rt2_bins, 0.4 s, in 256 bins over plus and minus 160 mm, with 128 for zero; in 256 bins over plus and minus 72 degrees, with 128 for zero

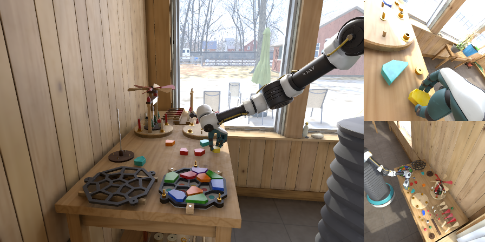R 141 -705 26, 0 0 -100, -95 -31 0, 32, tips 15 21 125, 24 66 126, 6 70 125, -10 41 66, -22 40 60. Base. Camera 725 221 489, -38 -88 -29, -92 39 0

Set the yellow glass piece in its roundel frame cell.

0 128 127 134 128 128 128 216 129 136 126 128 128 128 128 125 127 128 128 126 129 128 126 128 128 128
